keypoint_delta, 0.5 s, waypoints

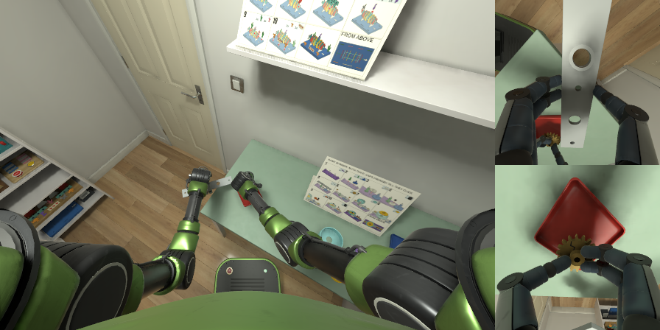R -2 940 432, 0 100 0, -35 0 -94, 11, tips 0 -17 128, 12 13 130, -12 10 130. L -221 895 431, 0 100 -1, -29 1 96, 43, tips 0 31 146, 12 -29 146, -12 -29 145. Base. Head 0 57. Camera 1796, 0 84 54, 100 0 0

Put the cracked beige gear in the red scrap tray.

R510543496493499485501498506t500503499i500497498m500497498 L500500500503500487495500515t500483495i500512497m500514496 B500500500
